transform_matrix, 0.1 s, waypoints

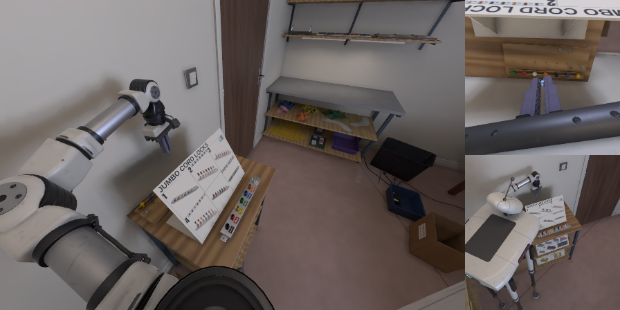R 784 109 287, -1 -1 -100, -89 45 0, 8. Base. Camera 251 -21 681, 72 -19 -66, -25 -97 0
matrix: -0.454 -0.891 -0.008 0.784 -0.891 0.454 -0.011 0.109 0.013 0.002 -1.000 0.287; gripper: 0.008
base: 0.000 0.000 0.000

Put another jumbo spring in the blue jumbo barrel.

matrix: -0.394 -0.919 -0.017 0.776 -0.919 0.394 -0.018 0.086 0.023 0.008 -1.000 0.304; gripper: 0.000
